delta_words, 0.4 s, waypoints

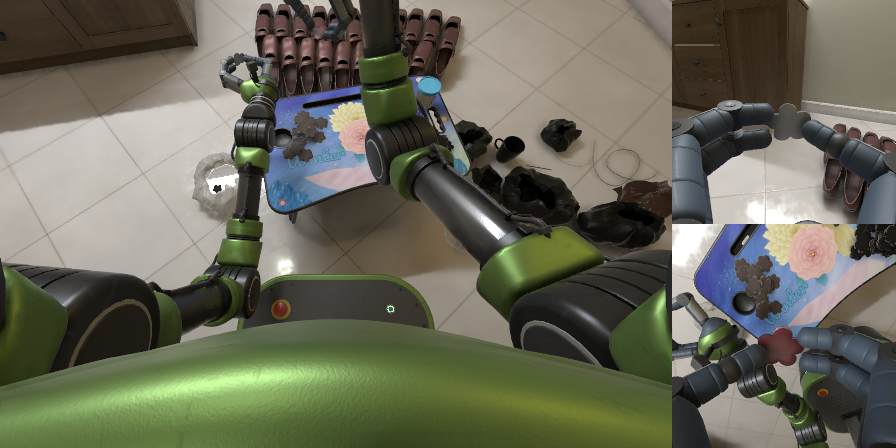R -29 395 548, 0 100 0, 89 0 -46, 24, tips 0 -22 129, 12 19 131, -12 19 131. L -249 536 648, -56 -8 83, 82 8 56, 22, tips 0 23 129, 12 -16 131, -12 -17 131. Camera 1000, 0 93 36, 100 0 0

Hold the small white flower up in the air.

R left 41 up 29 near 9 cw 4 close 15t500504499i500497499m500497499 L right 13 up 65 near 8 tipaway 22 ccw 2 tipleft 19 close 15t500497498i500503499m500503499
